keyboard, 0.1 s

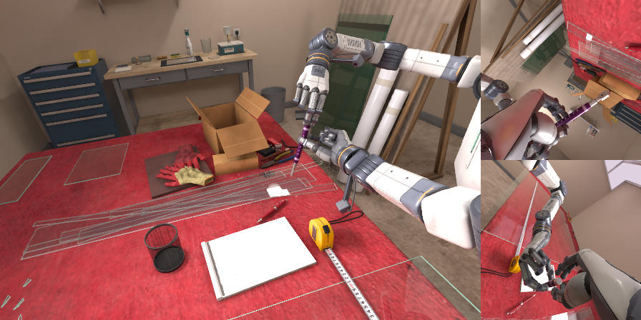R 158 284 637, -29 94 -16, -16 -22 -96, 23, tips 15 28 124, 23 65 126, 6 66 125, -10 40 66, -21 39 60. L 147 336 621, -75 -13 65, -58 -33 -74, 10, tips 14 -34 124, 24 -59 125, 6 -59 125, -10 -43 56, -22 -42 51. Camera 579, -5 53 85, 100 9 0

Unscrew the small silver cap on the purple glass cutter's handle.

R> d2 w1 k1 e4 l1 L> d1 f1 w1 x10
